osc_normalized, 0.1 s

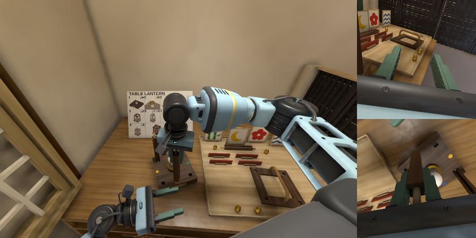R 404 -112 1063, 0 0 -100, 48 88 0, 22. L 294 -81 1007, -7 -100 0, -100 7 0, 52. Base. Camera 105 -26 1454, 78 -25 -57, -30 -95 0

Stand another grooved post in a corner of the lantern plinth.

[0.036, 0.061, -0.011, -0.011, -0.008, 0.156, 1.00, 0.000, 0.000, 0.000, 0.000, 0.000, 0.000, 0.05, 0.000, 0.000, 0.000]
